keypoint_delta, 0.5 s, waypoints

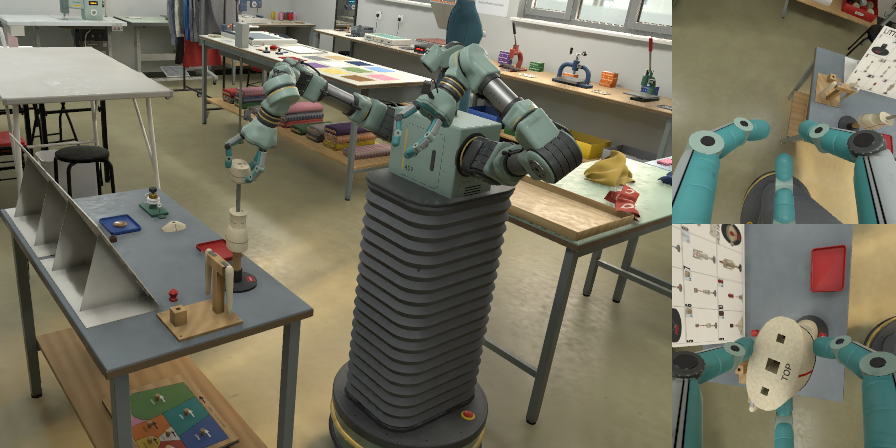R -204 539 1629, -40 91 10, 92 38 11, 61, tips 0 -38 147, 33 19 147, -34 20 146. L 188 383 1396, -55 77 -33, -83 -49 25, 32, tips 0 24 146, 21 -12 146, -21 -12 146. Base. Camera 882, 3 38 92, 100 -8 0

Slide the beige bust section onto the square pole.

R499520500514505501487494498t500508498i491493498m509494498 L500500501496498500504502498t500501500i500501500m501500500 B500500500
